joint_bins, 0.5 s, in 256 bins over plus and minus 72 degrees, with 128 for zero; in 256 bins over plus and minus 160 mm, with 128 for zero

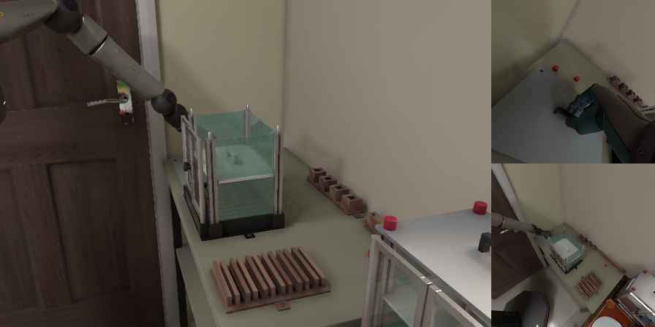R joints -50 84 -32 63 14 10 40, 643 320 35, 0 0 -100, 100 -1 0, 7, tips 14 35 125, 22 57 127, 4 58 125, -13 59 121, -28 76 109. Torso joints 838. Base. Camera 397 -945 506, 27 89 -35, 96 -30 -1

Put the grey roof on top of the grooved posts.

127 114 129 138 126 131 123 0 128 134 126 128 128 128 129 133 128 130 131 130 128 128 128 128 128 128 128
